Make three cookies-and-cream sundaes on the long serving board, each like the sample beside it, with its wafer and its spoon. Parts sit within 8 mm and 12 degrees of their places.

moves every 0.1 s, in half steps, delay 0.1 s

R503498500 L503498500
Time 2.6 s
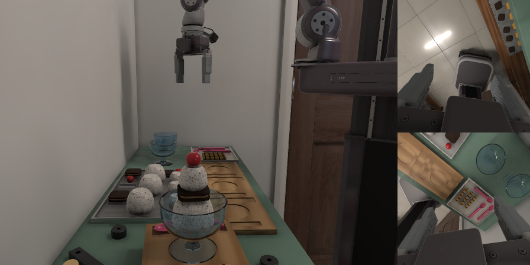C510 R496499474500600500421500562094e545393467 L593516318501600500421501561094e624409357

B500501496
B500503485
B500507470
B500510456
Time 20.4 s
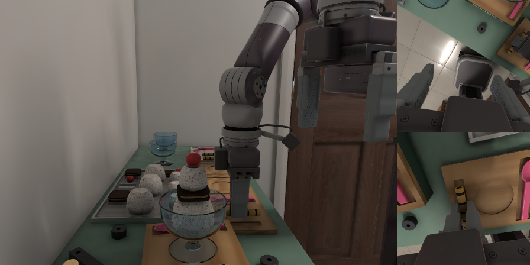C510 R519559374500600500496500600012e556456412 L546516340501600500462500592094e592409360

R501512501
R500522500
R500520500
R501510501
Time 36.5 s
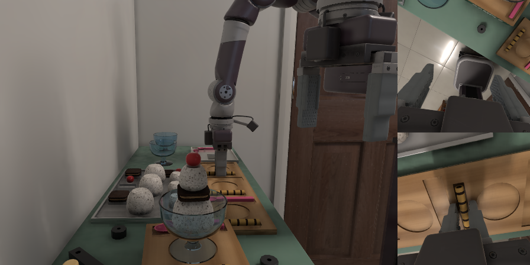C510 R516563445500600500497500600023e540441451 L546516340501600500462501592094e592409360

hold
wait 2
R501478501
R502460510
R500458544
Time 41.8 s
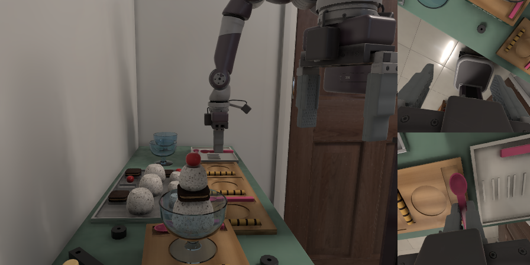C510 R517555476500600501496499600012e541432471 L546516341501600500462501592094e592409360

R508496379
R507504384
R506512394
R504520422499500501500
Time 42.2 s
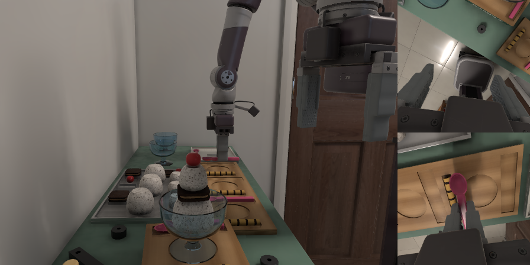C510 R518554451500600501496499600012e543432453 L546516340501600500462501592094e592409360

R504526455
R504520481
hold
R503500500
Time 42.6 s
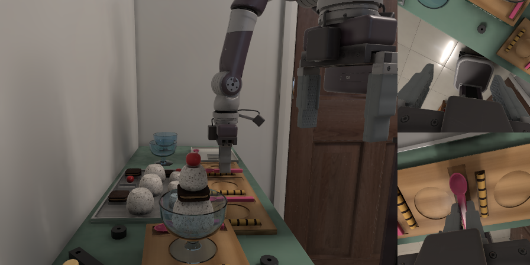C510 R518559436500600500496500600012e543437445 L546516340501600500462501592094e592409360

hold
R501500499
R500512500
R499522501
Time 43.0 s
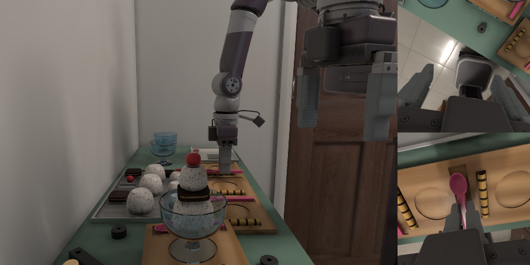C510 R519559436500600500496500600012e543437445 L546516340501600500462501592094e592409360

R500520503
R501510501
R501504501500500500500
R500502500500500500509
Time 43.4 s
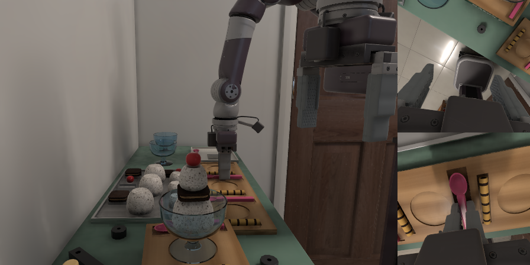C510 R518563436500600500496500600012e542440445 L546516340501600500462501592094e592409360

hold
hold
hold
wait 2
R502478507
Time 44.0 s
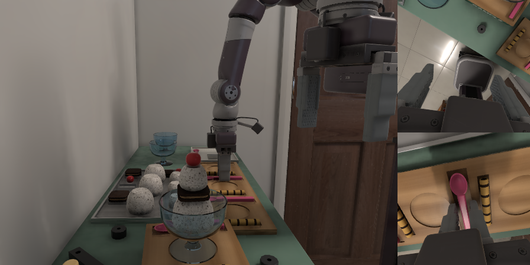C510 R518563436500600500496500600021e542441445 L546516340501600500462501592094e592409360

R498460517500506500500
R486460553500526500500
R475474589500548500500
R467486614500568500500
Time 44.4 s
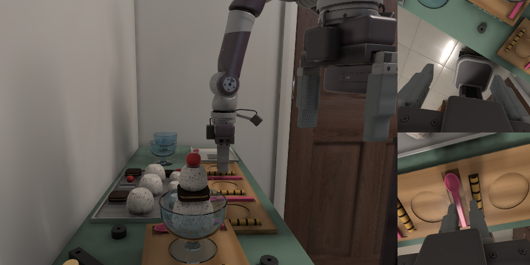C510 R517558441500600500504500600021e542436449 L546516340501600500462500592094e592409360

R465492623500584500500
R465496626503594500500
R465496626503600500500
R464496624503600500500
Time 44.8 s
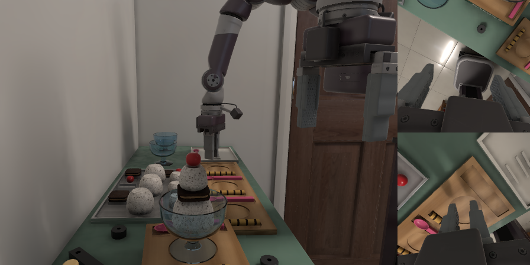C510 R510556465500600499556500583021e539435466 L546516341501600500462501592094e592409360

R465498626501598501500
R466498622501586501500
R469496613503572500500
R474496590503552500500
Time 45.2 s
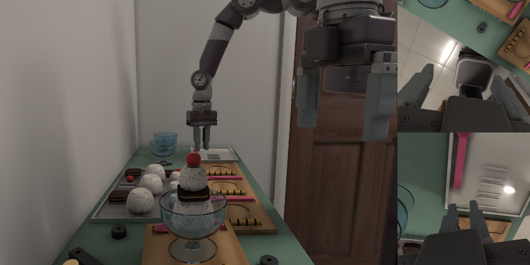C510 R503556491500600499596500529021e538439484 L546516341501600500462501592094e592409360

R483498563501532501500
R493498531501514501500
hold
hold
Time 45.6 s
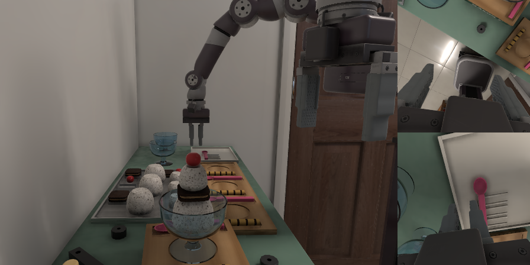C510 R499555505500600499600500503021e539443492 L546515341501600500462501592094e592409360

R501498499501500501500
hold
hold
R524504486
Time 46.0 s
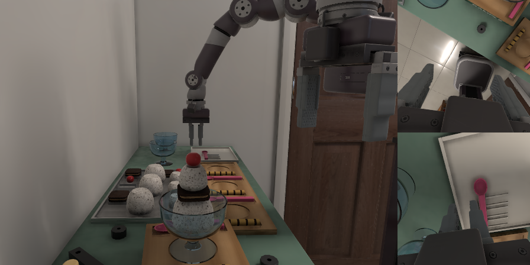C510 R499555505500600500600500503021e539443492 L546516341501600500462501592094e592409360

R543514472
R546526469
R536532476
R522528488
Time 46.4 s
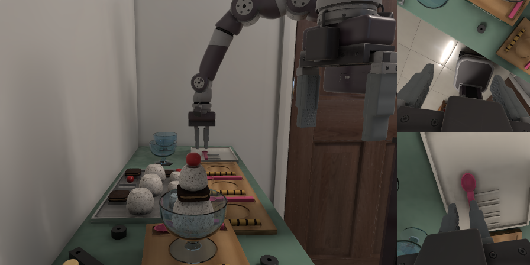C510 R505559501500600500600500503021e539442490 L546515341501600500462501592094e592409360

R510518495
R504510498
R501504499
hold
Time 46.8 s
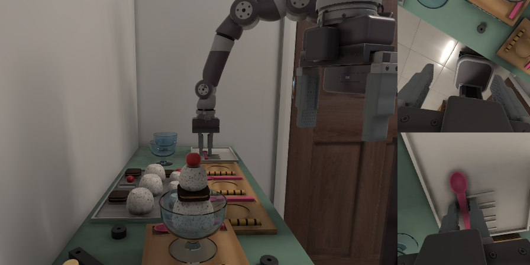C510 R507563499500600500600500503021e539445490 L546516341501600500462501592094e592409360

hold
R503498500500498500489
hold
R503498500500500500500
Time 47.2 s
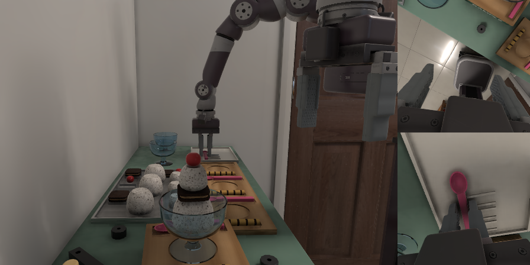C510 R507564499500600500600500504012e539445490 L546516341501600500462501592094e592409360

hold
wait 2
R504480493500496500500
R508464486500486500500
R513466468500456500500
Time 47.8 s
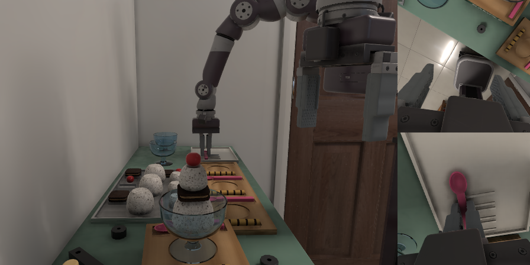C510 R507563499500600500600500505012e539444490 L546516341501600500462501592094e592409360

R519478450500426500500
R522490444500406500500e494480465 Le499504499
R522496447500400500500e493486466 Le500504500
R522500450499400499500
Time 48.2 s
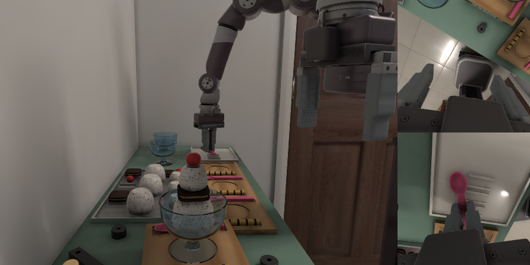C510 R510558492500600500592500540012e539438484 L546516341501600500462501592094e592409360

R519500450499400499500
R522500450499404499500
R521500448499410501500
R521500454500430500500
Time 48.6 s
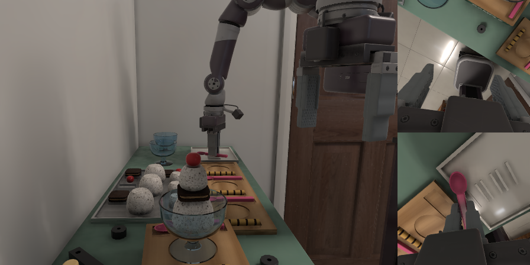C510 R514558480500600500534500594012e539436477 L546516341501600500462501592094e593409360

R516500463500450500500
R509500478499474499500
hold
hold
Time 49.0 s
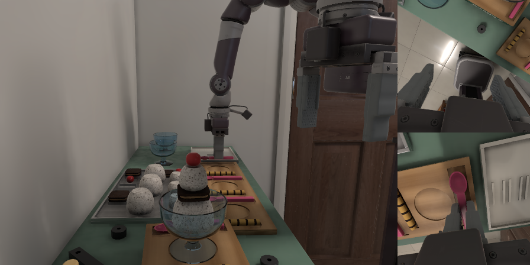C510 R517559472500600500496500600012e539435471 L546516340501600500462501592094e593409360

hold
R503512500
R503526500
R503524500
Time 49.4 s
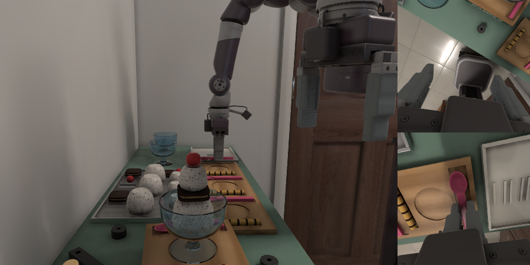C510 R517560472500600500496500600012e539436471 L546515341501600500462501592094e593409360

R501510501501502501509
hold
R503498500500500500500
hold
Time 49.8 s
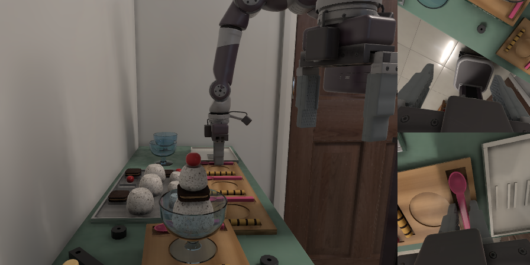C510 R517563472500600501497499600021e538439471 L546516341501600500462501592094e593409360

hold
hold
R503480500 L503480500
R503460500499500501510 L503464500
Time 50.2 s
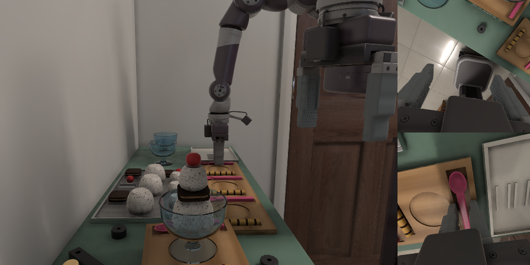C510 R517563472500600500497500600021e538440471 L546516341501600500462501592094e593409360

R503438500 L503456500501500501500
R503428500500500500510 L504460501
R500436500 L503474500
R500454500
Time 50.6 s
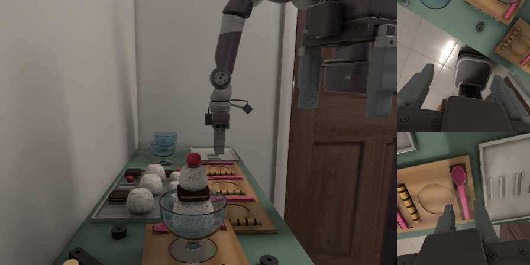C510 R517552472500600500497500600032e541429471 L546508341500600500462500592094e596405361

R500474500 L500498500
hold
L503498500
hold
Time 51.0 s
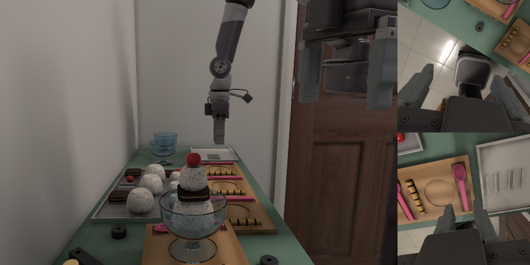C510 R517546472500600500497500600032e543424471 L546507341500600500462500592094e596405361

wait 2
L503498500
hold
L506498500
hold
L503498500
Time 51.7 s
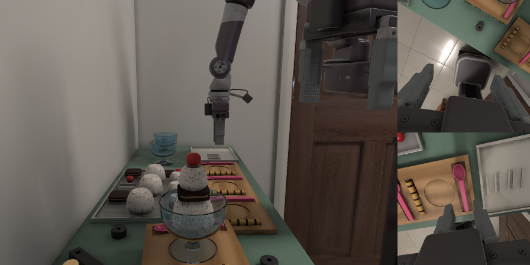C510 R517546472500600500497500600032e543424471 L547507341500600500462500592094e596405361

hold
B503499496
B511498484
B523495466
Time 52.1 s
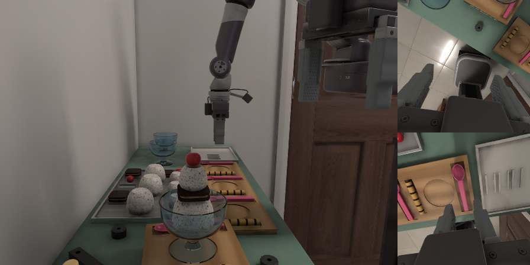C510 R517546473500600500498500600032e543424471 L545506341500600500462500593094e596405361

B534493450
B541490438
B546489431
B547488430
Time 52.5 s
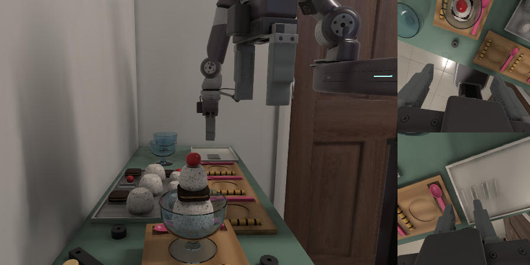C510 R510546489500600500512500599032e537425482 L518507354500600500477500597094e575405366

B544489435
B536491445
B527494459
B515497477
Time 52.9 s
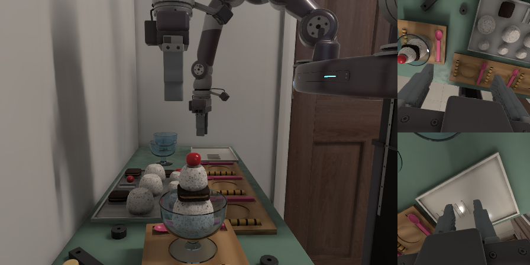C510 R504547508500600500528500596032e530424499 L491507374501600500493500600094e546405378

hold
hold
hold
hold
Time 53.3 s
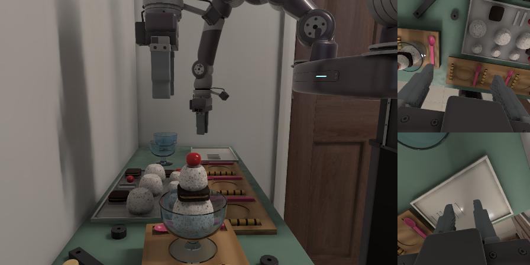C510 R505546512500600500532500595032e529424502 L486506379500600500497500600094e540404381

hold
hold
hold
hold
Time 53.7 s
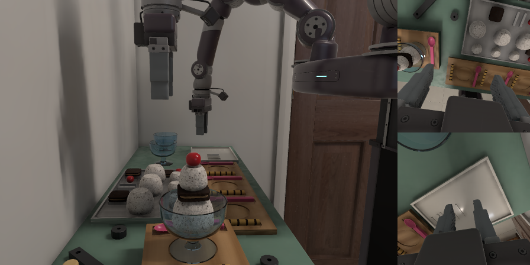C510 R504546512500600500532500595032e529425502 L485507379501600500497500600094e540405381

R486494495501490501500 L516500485
R460492490503476500489 L529504469
R430490487506452500500 L546510447
R412486483508432500500 L560514430
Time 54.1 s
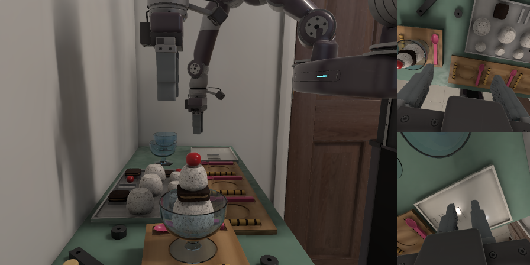C510 R500546512500600501524499597025e527425501 L488507376500600500497500600094e541404379

R402486480510420501500 L569514420
R404486479509424503500 L576514415
R424488484506444503500 L579514415
R449490491503466503500 L578514416497500500500
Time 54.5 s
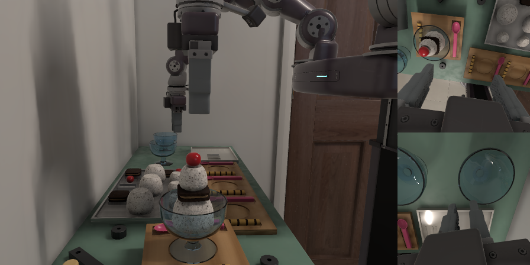C510 R479543508498600507468493595021e521430494 L503511359500600501497499600094e547401371

R474494495501484501500 L573514418
L568514427
L553510443
L538506459
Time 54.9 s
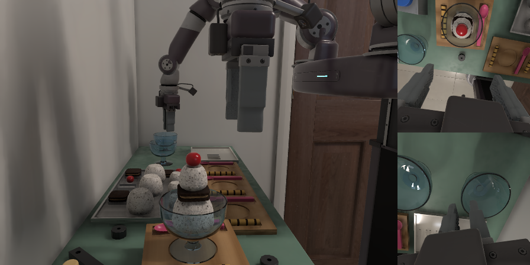C510 R474542507497600508458492591021e519432492 L517514343500600501497499600094e554399363

L520502478
hold
hold
hold
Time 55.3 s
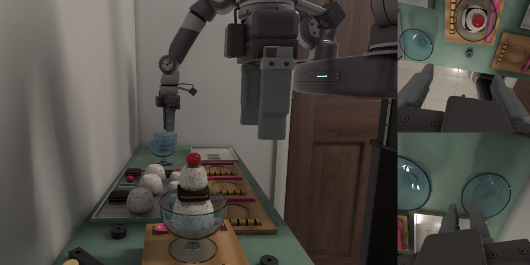C510 R474542507497600508459491591021e519432492 L521515339500600500497500600094e555400360

hold
R503512500
R504528501
R504538501
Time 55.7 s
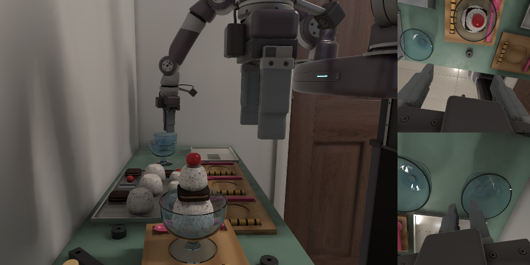C510 R474544507497600508459492591021e519433492 L521515339500600500497500600094e555400360

R501534501
R501522501
R503510500
R503502500
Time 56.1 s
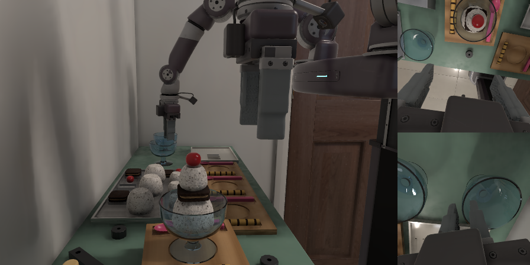C510 R474550507497600508459492591021e518438493 L521515339500600500497500600094e555400360

hold
hold
R500498500499500501479
hold
hold
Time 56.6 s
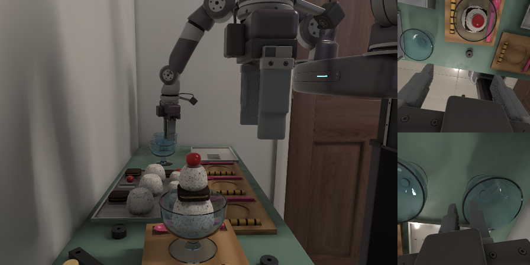C510 R474551507496600508459492591017e518439493 L521515339500600500497500600094e555400360

hold
R503498500
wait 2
R504476498 L508506483500498500500
R511454491 L516514463500496500500
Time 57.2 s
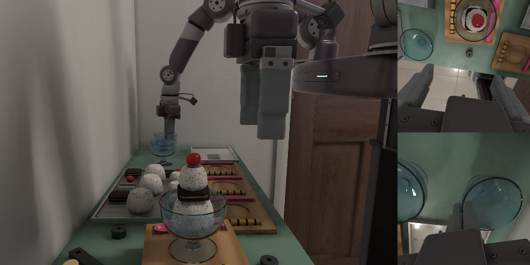C510 R474551507496600507459492591006e518439493 L521515339500600500497500600094e555400360

R536444468 L526526437501494501500
R560452444 L531536417500492500500
R563468441 L535542407499490501500
R555484450501500499500 L534540411499488501500
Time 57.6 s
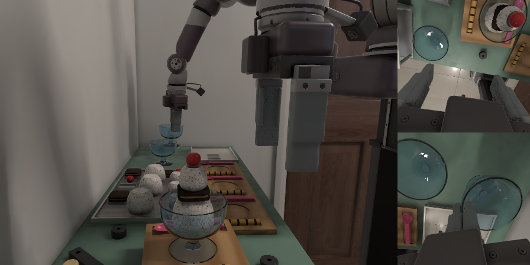C510 R482541499495600507459491591006e522427489 L526521325500600501492499600094e555404351

R548496457 L527530432
R548498454 L518520454499496499500
R561498437 L510508477
R573496418
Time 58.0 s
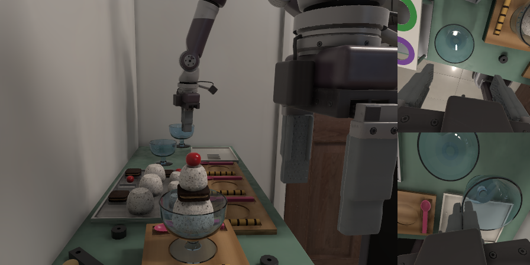C510 R491540490496600508459491591006e525421483 L530527313500600501487499599094e556410341

R581494404
R580494397
R574496391
R567498390
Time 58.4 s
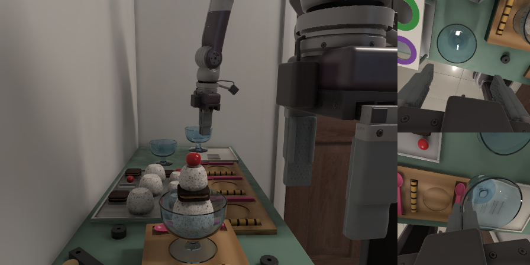C510 R506539471496600509459490591006e532417469 L530527312500600501487499599094e556411340

R559498386 L501498501
R552498382
R545496381
R537496378
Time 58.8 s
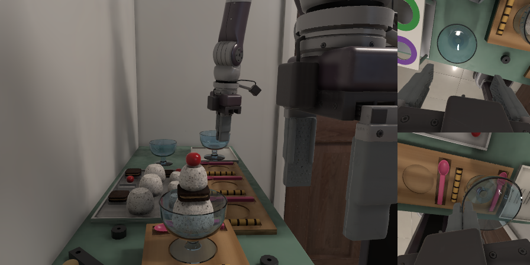C510 R519539444496600509459490591006e540416452 L530527312500600500487500599094e556411340

R531496376
R522498373
R514498371
R508496374
